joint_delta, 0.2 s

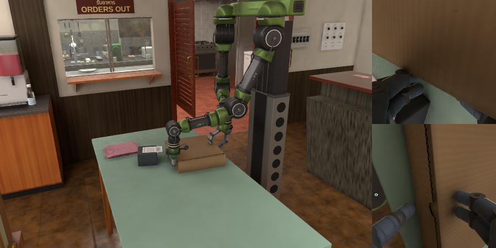R joints -64 -19 110 7 -94 69, 251 3 71, 53 -4 -84, 84 -7 54, 51, tips 0 -34 145, 12 35 146, -12 34 146. L joints -11 18 63 0 -81 -84, 549 36 44, -6 -64 -76, 7 76 -64, 24, tips 0 21 145, 12 -20 147, -12 -20 147. Torso joints 753. Base. Camera 1014 1479 805, -34 -88 -34, -93 37 -2

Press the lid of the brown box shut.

R511503488509502487485t500500500i500495500m500496501 L500501500500499499501t500500500i500499500m500500500 B500500500
